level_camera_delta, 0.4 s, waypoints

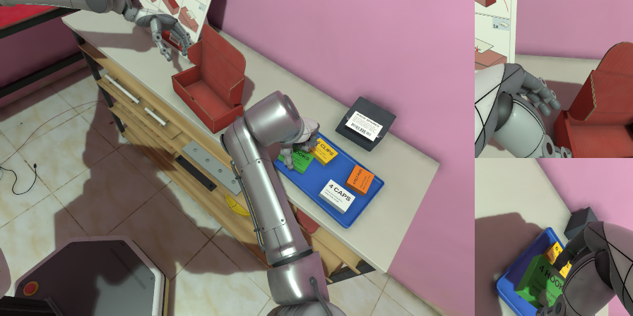R 198 541 360, 25 95 -19, 61 0 80, 33, tips 13 15 134, 17 81 135, 7 47 76, -11 44 68. L -137 513 695, 47 64 -60, -71 -13 -69, 53, tips 13 -16 134, 25 -86 135, 7 -86 135, -12 -86 131. Base. Camera 1372, 7 84 53, 100 -9 0

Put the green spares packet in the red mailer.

R374477513500425501485t501512499i501489498m500500495r500501495 L500499500501501500501t500500500i500501500m500500500r501501500 B500500500
